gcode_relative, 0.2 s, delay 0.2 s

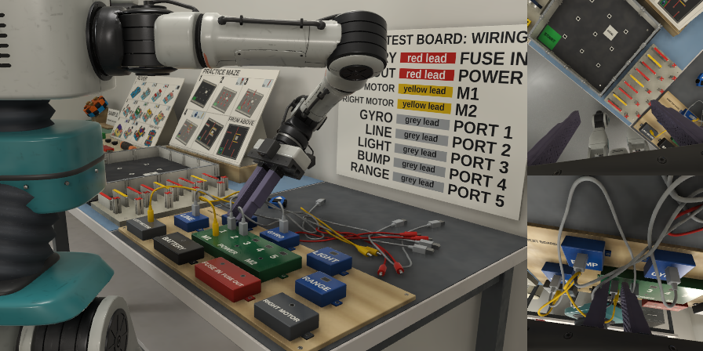R 181 -358 54, -46 53 -71, -75 -66 0, 21. L 439 -43 330, 0 0 -100, 0 -100 0, 128. Base. Camera -709 -447 364, 97 4 -25, 4 -100 0

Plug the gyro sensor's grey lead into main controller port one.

T1 G91 G1 X7.0 Y-20.3 Z30.9 A-3.3 B1.5 C-1.2 S20.8
